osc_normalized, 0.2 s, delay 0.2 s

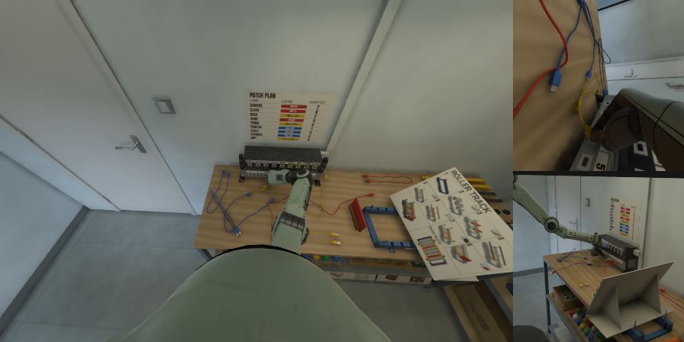R 761 -74 78, 70 5 -72, -8 100 -1, 0, tips 21 50 149, 22 64 151, 8 53 85, -13 49 76. Base. Head 2 51. Camera 103 4 945, 63 3 -78, 4 -100 0

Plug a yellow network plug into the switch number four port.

[0.003, 0.000, 0.001, 0.000, 0.000, 0.000, 1.00, -0.002, 0.015, -0.009, 0.005, -0.015, -0.009, 0.000, 0.000, -0.007, 0.000, 0.000, 0.000, 0.000, 0.000, 0.000, 0.000, 0.000]
